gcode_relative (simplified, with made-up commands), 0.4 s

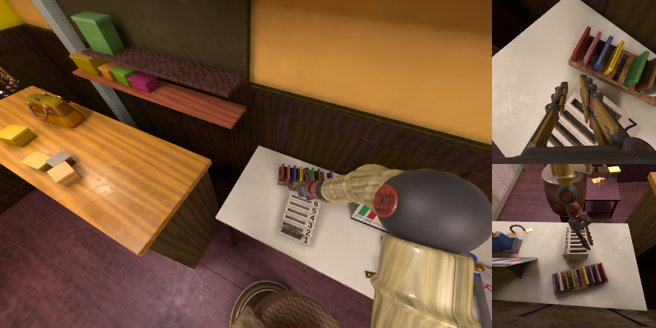R 523 379 155, 25 48 -84, 89 -45 1, 23. Camera 30 247 971, 42 41 -81, 70 -72 0

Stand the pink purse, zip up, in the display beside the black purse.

G91 G1 X56.6 Y46.7 Z-1.7 A1.1 B-0.3 C-17.0 S23.3
